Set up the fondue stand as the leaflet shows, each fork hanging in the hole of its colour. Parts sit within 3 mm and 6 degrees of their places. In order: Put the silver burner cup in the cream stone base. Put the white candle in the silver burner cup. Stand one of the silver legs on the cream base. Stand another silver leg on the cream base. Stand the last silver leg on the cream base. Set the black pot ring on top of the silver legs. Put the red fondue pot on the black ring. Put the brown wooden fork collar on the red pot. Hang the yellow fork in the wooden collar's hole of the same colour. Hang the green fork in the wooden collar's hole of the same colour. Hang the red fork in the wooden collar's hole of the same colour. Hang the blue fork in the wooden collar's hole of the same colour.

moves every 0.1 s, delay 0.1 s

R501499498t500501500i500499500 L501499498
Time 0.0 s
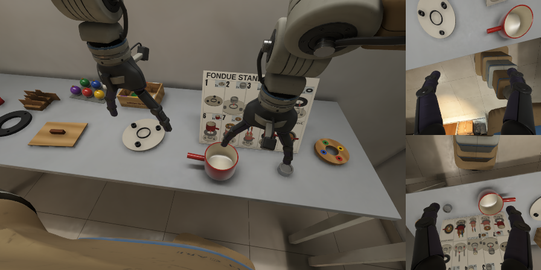C550 R533581307500600500406500534126t500426646i500574647e572497271 L464570322500600500594500466126t500575646i500426647e413486305

R504501500500498500500t500512500i500488500
R508505502500494500500
R517513506500486499500t500511500i500489500
R527522510500477498500t500507499i500490499
R534527514500468497500t500506500i500489500
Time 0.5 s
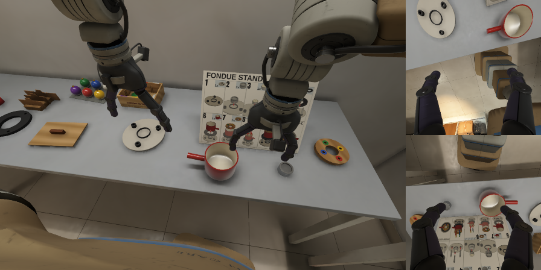C550 R538585309501600500402501520106t500438646i500561647e574499272 L464570322500600500594500466126t500575646i500426647e413486305

R536529514500461497500t500505500i500489500
R536529514500458497500t500506500i500488500 L500498499
R534528514499457496500t500507500i500489500
R536529515499457496500t500508500i500496500e504519508
R540533517498457496500t500508500i500496500e510529510
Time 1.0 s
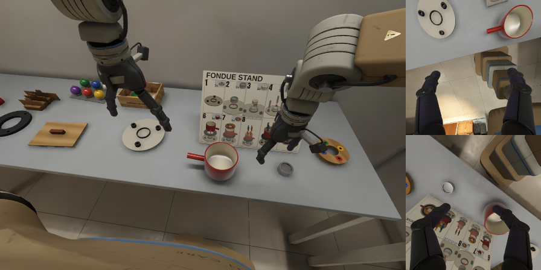C550 R555601317507600500413506451080t500448646i500544647e578504274 L464570322500600500594500466126t500575646i500426647e413486305

R542536517498457496500t500508500e513537511
R540536516497457495500t500499500i500493499e509541510
R536535514497457495500t500508500i500479497e506541508
R531534512496457495500t500502500i500501500e502539507
R523531509496459496500i500505501e498536505
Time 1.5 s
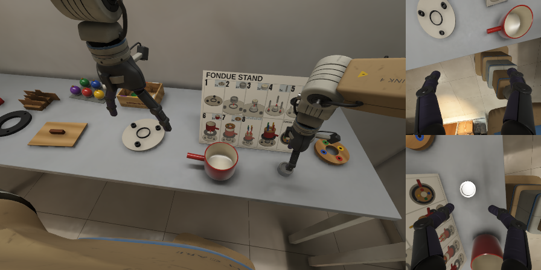C550 R575619326513599502471505405059t500457646i500533646e583522278 L464569322500600500594500466126t500575646i500426647e413486305

R515527505496463496500i500511501e495531503
R508520503497473497500e493526502
R504514500499486498500
R501507498
R500504498
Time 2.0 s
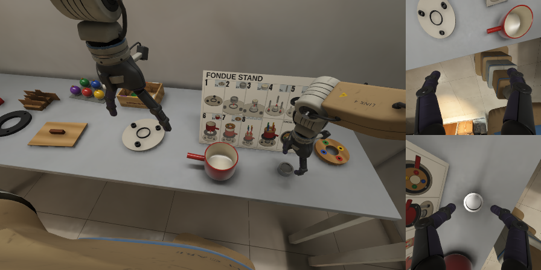C550 R581631329517599503517500401068t500457646i500542647e582535280 L464569322500600500594500466126t500575646i500426647e413486305

R500502498500499500500
hold
hold
R501499498
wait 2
R501498497
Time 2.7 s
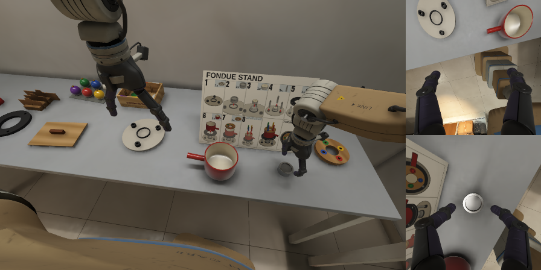C550 R581632329517599503518500402068t500457646i500542647e581537280 L464569322500600500594500466126t500575646i500426647e413486305

R501497496
hold
hold
hold
R500505498
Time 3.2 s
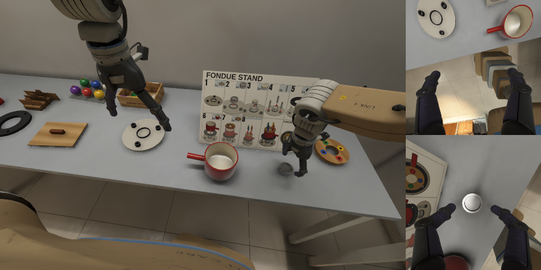C550 R581632328517599503518500402068t500457646i500542647e582536280 L464569322500600500594500466126t500575646i500426647e413486305

R500512498e494518500
R500520498e492526499
R500524498501501499500t500505500i500495500
R500519499
R500511498t500505500i500495500
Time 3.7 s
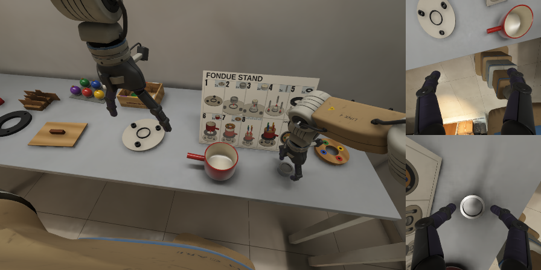C550 R581641328517598503517500401065t500459646i500540647e579544280 L464570322500600500594500466126t500575646i500426647e413486305

R500505498t500505500i500495500
R501503498t500505500i500495500
Rt500505500i500495500e496508499
Rt500505500i500495500
Rt500506500i500495500
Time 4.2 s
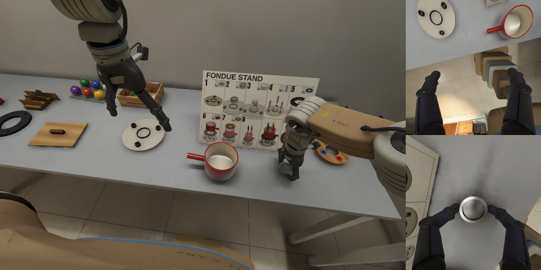C550 R581644329518598503517500401051t500466646i500534647e577548279 L464570322500600500594500466126t500575646i500426647e413486305

Rt500501500i500499500
Rt500506498i500491498
Rt500510497i500483496
R500498497t500514496i500478494
Ri500479495
Rt500514497
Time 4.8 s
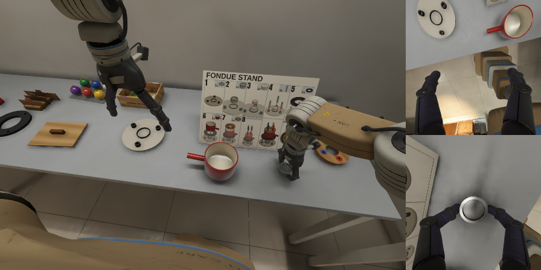C550 R581644329518598503517500401046t500469646i500532646e578549279 L464570322500600500594500466126t500575646i500426647e413486305

R500498497
hold
hold
R501492497500499500500
R501484497500498500500
R501470496500494500500
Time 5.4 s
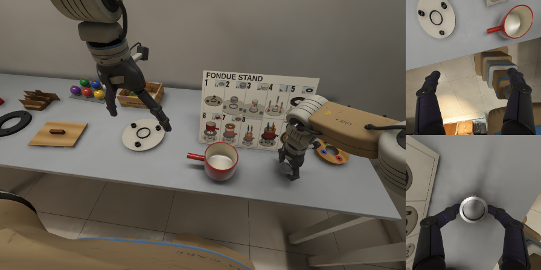C550 R581643328518598503518500402046t500469646i500532646e578548279 L464570322500600500594500466126t500575646i500426647e413486305

R502460493500489501500
R504451488500482501500
R506448483500478500500
R507451479499478500500
R507458477499481500500e526463484
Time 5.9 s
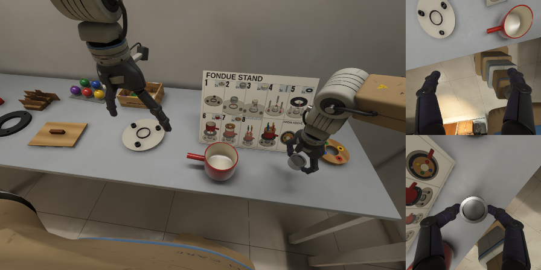C550 R582621324516598509544501410046t500469646i500532646e594531276 L464570322500600500594500466126t500575646i500426647e412486305

R506471480499488500500e516470487
R505482486499494500500e508482492
R502491493e504493496
R501496497499499500500e500497499
hold
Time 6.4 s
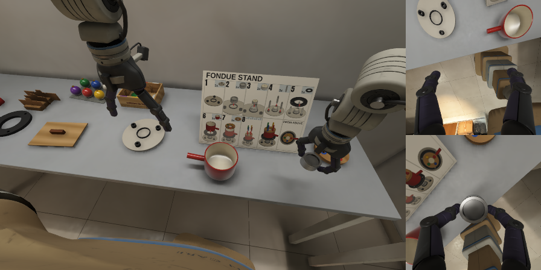C550 R584610317514598511557500418046t500469646i500532646e602518271 L464570322500600500594500466126t500575646i500426647e413486305

hold
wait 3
R499499499
hold
hold
hold
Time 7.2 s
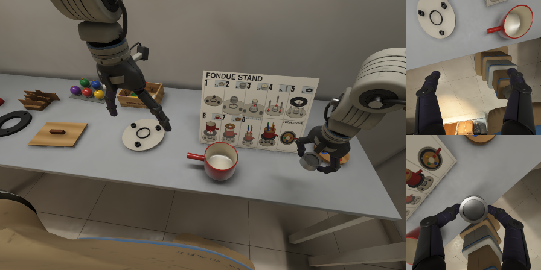C550 R584610317515598510558500418046t500469646i500532646e602517271 L464569322500600500594500466126t500575646i500426647e412486305

B500502503
B502506511
B504513523
B506520536
R498498501500500500500 L497500500 B507528548
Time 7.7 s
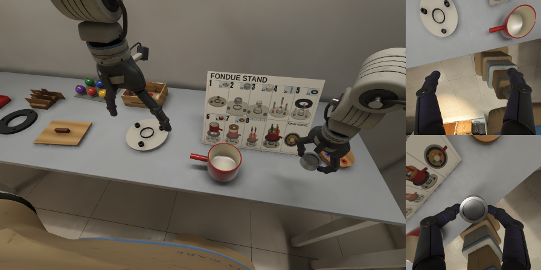C550 R584610318514598510558500418046t500469646i500532646e601518271 L464569322500600500594500466126t500575646i500426647e412486306

R497498500 B508533558
B509538567
B510541573
B511545579
B511546581
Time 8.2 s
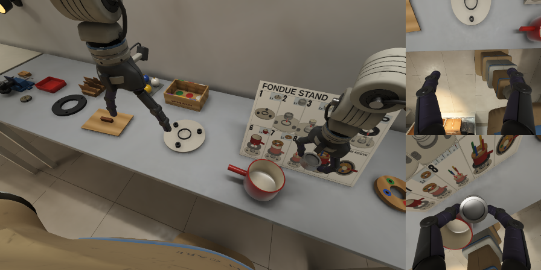C550 R584610317514598510558500418046t500469646i500532646e601518271 L464569322500600500594500466126t500575646i500426647e412486305

B510546580
B510546580
B510542575
B510538568
B509535561
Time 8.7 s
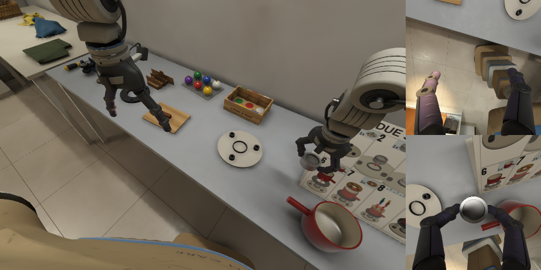C550 R584610317514598510558500418046t500469646i500532646e602517270 L464570322500600500594500466126t500575646i500426647e413486304

B507529551
B505523540
B504515527
B502508515
hold
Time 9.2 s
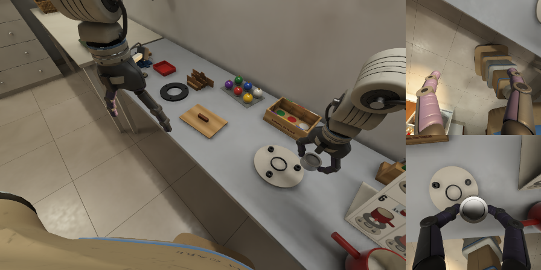C550 R585610317515598510558500418046t500469646i500532646e603517270 L464570322500600500594500466126t500575646i500426647e414486304

hold
hold
hold
R499499500
R499502502500499500500
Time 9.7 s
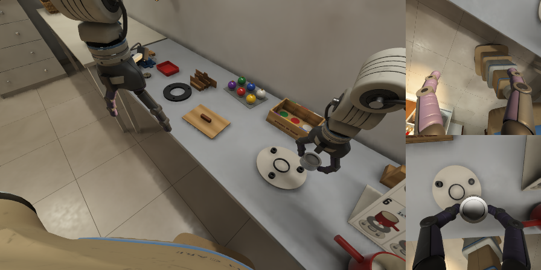C550 R584610318514598510558500418046t500469646i500532646e602518271 L464569322500600500594500466126t500575646i500426647e412486305

R497506506500498500500
R494514513500494500500
R491523519501490500500
R490530524501485500500
R489534525501480500500
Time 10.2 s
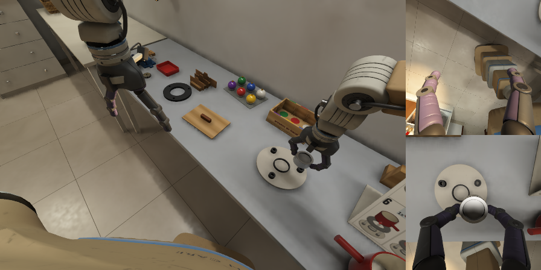C550 R582617323513599511564500423046t500469646i500532646e597522274 L464570322500600500594500466126t500575646i500426647e413486305

R491536520501477500500
R494532513501479500500
R497523506501486500500
R499513502
R501506499
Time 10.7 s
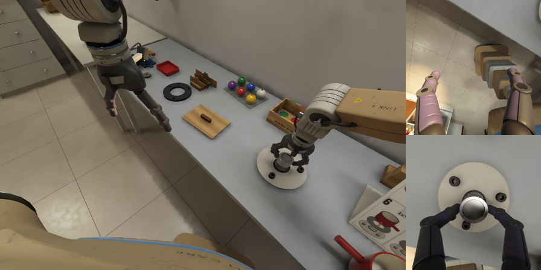C550 R578633332509599514586500448046t500469646i500532646e588535278 L464570322500600500594500466126t500575646i500426647e413486305

R501503498501500500500e501509500
hold
hold
hold
R500499498
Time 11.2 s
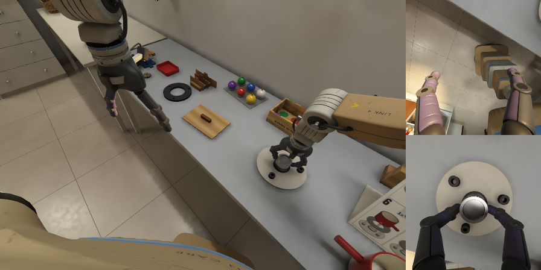C550 R578636333509598515586500449046t500469646i500532646e589537278 L464570322500600500594500466126t500575646i500426647e413486305

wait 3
R501501499
R502503499
R502504498
R502504499
R501504499
